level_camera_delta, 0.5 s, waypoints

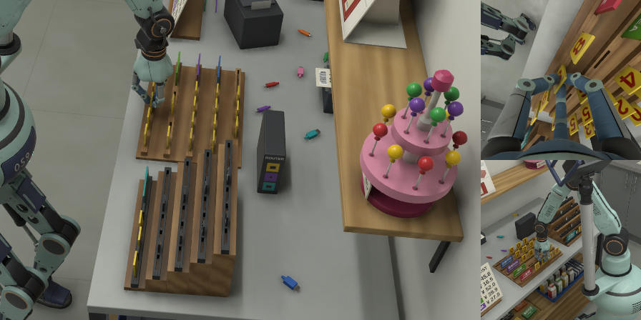R -87 1250 1344, 0 100 1, 100 0 -3, 7, tips 0 -11 147, 9 6 147, -10 6 147. Base. Camera 2132, 8 73 68, 99 -11 0

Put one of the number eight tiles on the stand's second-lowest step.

R500483499500500500493t500509494i487492491m515491491
